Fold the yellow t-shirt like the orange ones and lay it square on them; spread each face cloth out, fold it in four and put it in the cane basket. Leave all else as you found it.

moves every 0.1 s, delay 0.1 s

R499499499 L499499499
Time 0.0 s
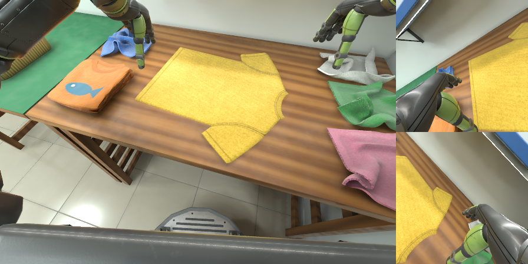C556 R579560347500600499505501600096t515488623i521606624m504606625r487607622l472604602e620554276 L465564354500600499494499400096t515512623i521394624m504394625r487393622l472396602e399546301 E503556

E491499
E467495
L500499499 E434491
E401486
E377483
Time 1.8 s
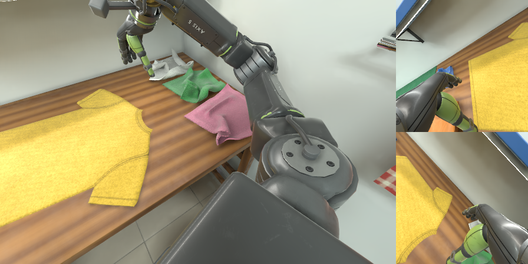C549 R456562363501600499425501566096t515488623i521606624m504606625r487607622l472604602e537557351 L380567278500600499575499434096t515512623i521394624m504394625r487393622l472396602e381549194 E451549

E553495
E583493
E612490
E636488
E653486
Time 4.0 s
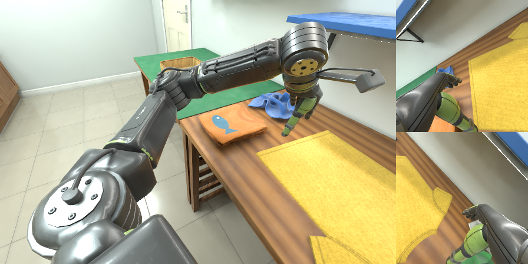C540 R640566251499600500575501566096t515488623i521606624m504606625r487607622l472604602e617560173 L565571338499600500425499434096t515512623i521394624m504394625r487393622l472396602e481553348 E549540

R495496501 B486540452
B484548444
B483549443
B485543449
B489532462
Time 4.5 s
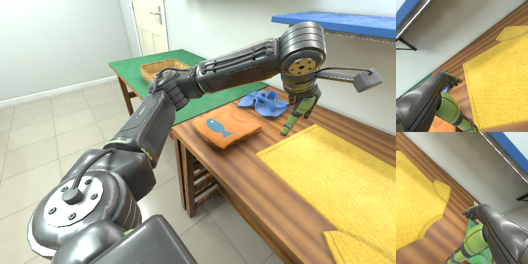C540 R640565251500600499575501566096t515488623i521606624m504606625r487607622l472604602e618560173 L565571338500600500425499434096t515512623i521394624m504394625r487393622l472396602e482553348 E549540

B494517480
hold
hold
hold
hold
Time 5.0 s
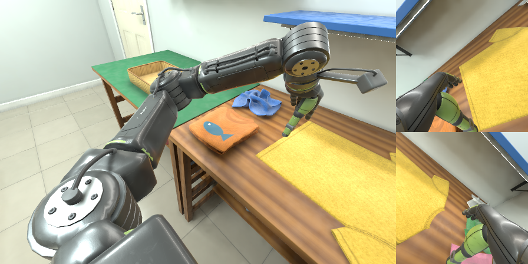C540 R640566251499600500575501566096t515488623i521606624m504606625r487607622l472604602e617561172 L566571338499600500425499434096t515512623i521394624m504394625r487393622l472396602e482553348 E549540

hold
hold
hold
hold
E497501
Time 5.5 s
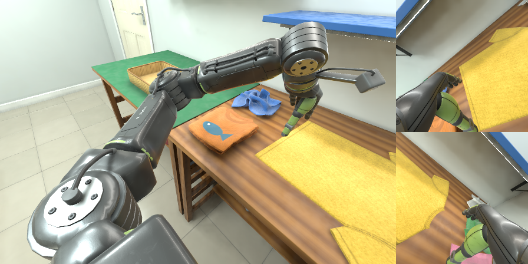C540 R640566251499600499575501566096t515488623i521606624m504606625r487607622l472604602e617560172 L565571338499600500425499434096t515512623i521394624m504394625r487393622l472396602e481553348 E549540

E480505
E451511
E417519
E389526
E373530
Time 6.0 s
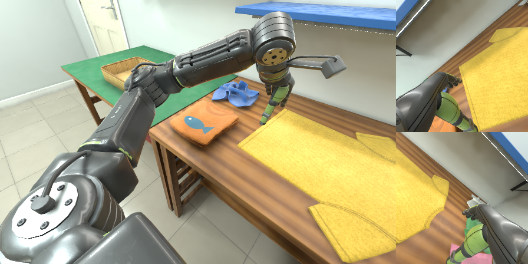C543 R634565274499600499563501578096t515488623i521606624m504606625r487607622l472604602e624560193 L546570348499600500437499423096t515512623i521394624m504394625r487393622l472396602e461552344 E539542

E374530
E391526
E422518
hold
hold
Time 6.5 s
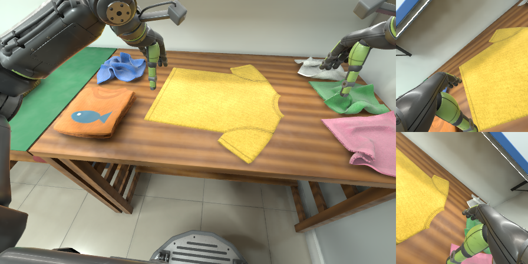C551 R581562345500600499507501600096t515488623i521606624m504606625r487607622l472604602e620556273 L467566354500600499493499400096t515512623i521394624m504394625r487393622l472396602e400548301 E504551

hold
hold
hold
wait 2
R492499494t500510501i500490501m500489500r500489500l500492504 L498499497t500490501i500510501m500511500r500511500l500508504
R483500489t500512501i500488501m500488500r500488500l500491505 L496500495t500489501i500512501m500512500r500512500l500509505
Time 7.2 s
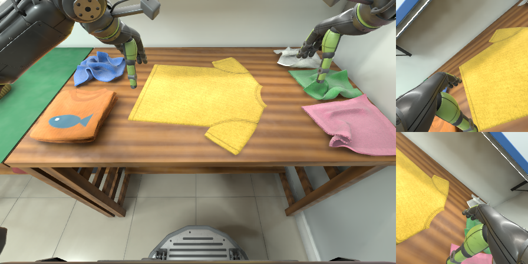C552 R573561350500600499500501600096t515488623i521605624m504606625r487606622l472604602e617556281 L459566351500600499500499400096t515512623i521395624m504394625r487393622l472396602e395548295 E500552

R474502483t500513501i500487500m500488500r500489500 L493501492t500487501i500513501m500512500r500512500
R468505479t500512500i500489500m500488500r500488500l501493503 L492502491t500488500i500511500m500512500r500512500l501507503
R466507478t500512500i500488500m500488500r500488500l501491503e495495506 L492504492t500488500i500511500m500512500r500512500l501509503
R468509478t500512500i500488500m500488500r500488500l501490502e496493505 L493506492t500488500i500510500m500512500r500512500l500510502
R470510479t500511500i500489500m500488500r500488500l500487501e495494506 L494508492t500489500i500511500m500512500r500512500l500513501
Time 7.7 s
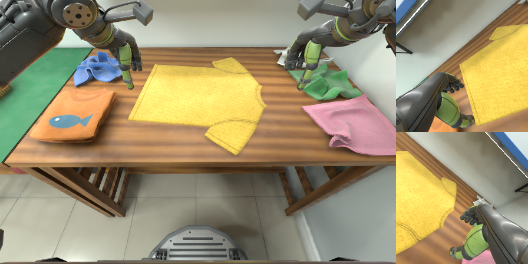C552 R560564341500600499500501600064t515507624i521586625m504587625r488587622l473591608e615556283 L456568348500600499500499400064t515493624i521414626m504413625r488413622l473409608e392549292 E500552

R471513479t500503500i500498500m500499500r500494500l500492500e494496507 L495509493t500490500i500511500m500511500r500511500l500511500
R472513480t501516498i500492499m500496499r500495500l500494500e494494507 L495509494t500492500i500505500m500505500r500505500l500504500
R473515480t500502500i500497500m500497500e494493507 L495511494t500498500i500504500m500503500r500503500l500504500
R475516480t500501500i500498500m500499500e493495508 L496513495t500502500
R476517480t501513497i500492499m500494499e493495508 L497514496t500495499i500505499m500503499
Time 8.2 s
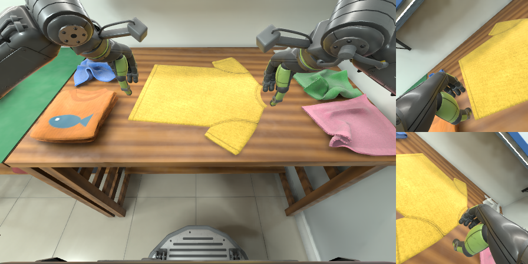C552 R544571331500600499500501600037t516523624i521573625m504577625r488576622l473578610e612552287 L453573345500600499500499400038t515480625i521426626m504426625r488426622l472422610e388552289 E500552

R477518481t500499500i500501500m500498500e492495509 L498515497t500499500i500501500m500501500
R478518482e489497511 L498515497t500498500i500499500
R479519482e489497511 L499516498
R481520482500501500500e487495511 L500517499500501500500
R484520484500504500500e486494512 L500518499500504500500
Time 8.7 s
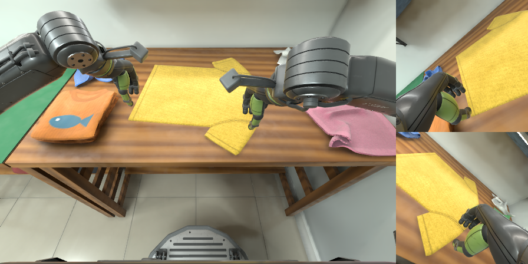C552 R532582321500600499500501600038t515521624i521574625m504574625r488575622l473577610e607550292 L452582344500600499500499400036t515479624i521428626m504428625r488427622l473425609e386556286 E500552

R487519487501507500500e484494513 L500519499501507500500
R491515490501507500500e486495511 L500516499501507499500
R494511493500505500500e488498508 L500512498500505499500
R498505496e495498503 L500505499501503500500
R500502498
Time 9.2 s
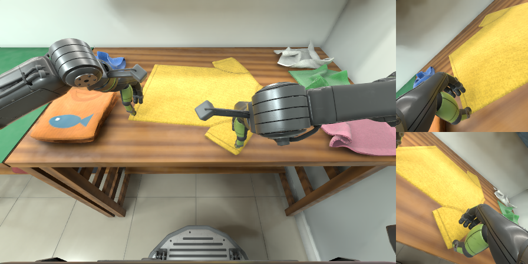C552 R525591314500600500510500599039t515520624i521574625m504574625r488575622l473577610e599547298 L452591343501600500490500400036t515479624i521428626m504428625r488427622l473425609e384560282 E500552

hold
hold
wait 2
R501499498 L501498499
L501497498
hold
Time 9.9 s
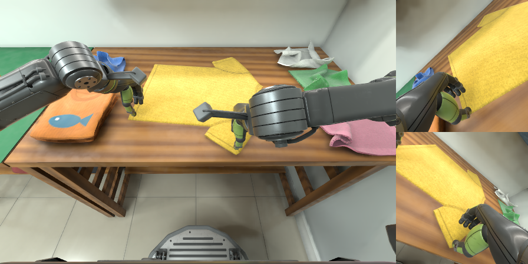C552 R525591314500600500510500599039t515520624i521574625m504574625r488575622l473577610e599547298 L452591344500600500489500401036t515479624i521428626m504428625r488427622l473425609e383561282 E500552

hold
hold
R501500500 L500501500
R501503500 L501504500
R502506500 L501506500
R502507500 L501507500
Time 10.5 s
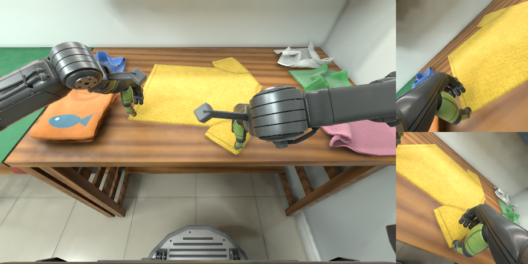C552 R525592314500600500510500599039t515520624i521574625m504574625r488575622l473577610e599547298 L452592344500600500489500401036t515479624i521428626m504428625r488427622l473425609e383561282 E500552

R502507500 L500507500
R502506500 L500507500
R502505500 L500505500
R501504500 L501503500
R500502499 L501502499
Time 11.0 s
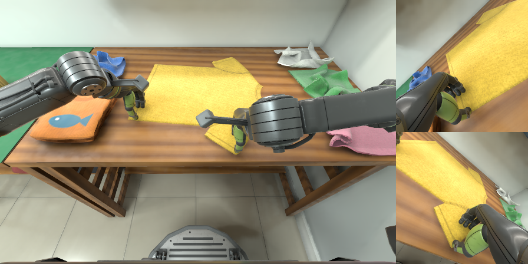C552 R526596315500600500510500599039t515520624i521574625m504574625r488575622l473577610e600550297 L452596344500600500489500401036t515479624i521428626m504428625r488427622l473425609e383563282 E500552

R500502499 L500502499
R500502499 L500502499
R501502499
R501502499 L500502499
Rm500501500 Lm500499500
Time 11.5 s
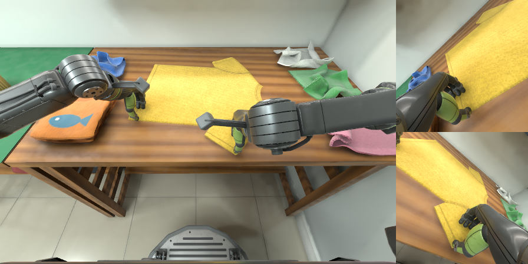C552 R526597315500600500510500599039t515520624i521574625m504574625r488575622l473577610e600551298 L452597344500600501489501401036t515479624i521428625m504428625r488427622l473425609e383563282 E500552

hold
hold
Rt499499500i500499500 L500502499
Rt499498501
hold
Rm500501501
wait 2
Rt500505500i500495500m500495500r500495500l500497500 L500503500t500495500i500505500m500504500r500505500l500504500
R500502501 L501502501
R501502502t500506500m500495500r500495500l500497500 L501502502i500505500m500504500r500505500l500504500
R501501503t500506499i500495500m500495500r500495500l500496500 L500503502t500495500i500506500m500504500r500505500l500505500
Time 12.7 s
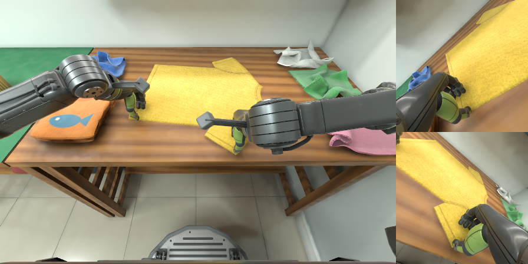C552 R526597315500600500510500599034t515522625i521571625m504571625r488571622l473575610e600551298 L452597345501600501489501401030t515476624i521430626m504430625r488431622l472428610e383564282 E500552

R501501503t500506499m500495500r500495500 L500503502i500505500m500504500r500505500l500505500
R501502503t500506500i500495500m500495500r500494500l500496500 L500502502t500496500i500506500m500504501r500505500l500505500
R501502502i500495500m500495500r500494500l500495500 L500502502t500495500i500506500m500504501r500505500l500506500
R501501502t500504500i500496500m500495500r500494500 L500502502i500506500m500504500r500505500l500506500
R501502503t500505500i500495500m500495500r500494500l500495500 L501503502t500495500i500507500m500505500r500505500l500506500
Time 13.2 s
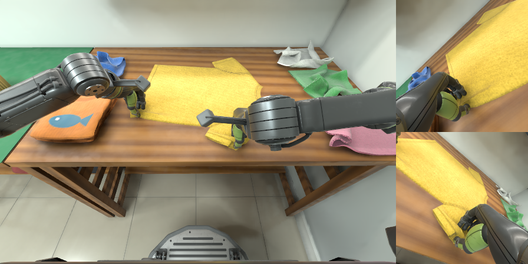C552 R526597317500600500510500599021t515528625i521564625m504564625r488563622l473569610e601551297 L452597346501600501489501401018t515470624i521437626m504437625r488438622l472435610e384564283 E500552

R501502503t500506500i500495500m500495500r500494500l500495500 L501503502t500495500i500507500m500505500r500505500l500506500
R501502502t500506500i500495500m500495500r500494500l500494500 L500502502t500495500i500507499m500505500r500506500l500506500
R501502502t500506500i500495500m500495500r500494500l500494500 L500503502t500495500i500508499m500505500r500506500l500506500
R501501502t500507500i500495500m500495500r500494500l500494500 Lt500494500i500507499m500505500r500506500l500506500
Rt500507499i500495500m500495500r500494500l500494500 L500502500t500493500i500507499m500505500r500506500l501506500
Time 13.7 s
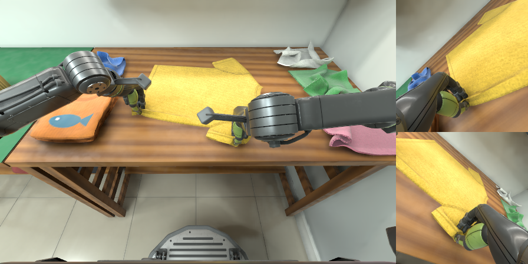C552 R527597318500600500510500599007t515534625i521557626m504557625r488554622l472561610e601551297 L452597348501600501489501401004t515464625i521446626m504444625r488447622l472445610e385564283 E500552

R500502500t500507499i500494500m500494500r500495499l500494500 Lt500495499i500506498m500505500
R500502500t500508499i500494499m500494499l500494499 Lt500497499m500506500
Ri500493498m500494499l500494499 Lt500494498i499503499m500501499
Rt501512496i499493497m500497498r500499500 Lt501478492i498510496m500504497
Rt503528488i498484494m501492496 Lt504463483i498518492m501507495
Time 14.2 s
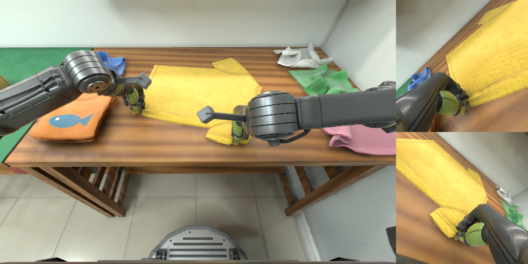C552 R527597319500600500510500599000t515538626i522552626m504551626r487547621l472551609e601551297 L452597348500600501489501401000t515464626i522449626m504450626r488452622l473451610e385564284 E500552

Rt506541477i497477489m501488493 Lt506454474i497525487m501511493
Rt507543474i497474487m501487493 Lm501511494
hold
hold
Lm498511494
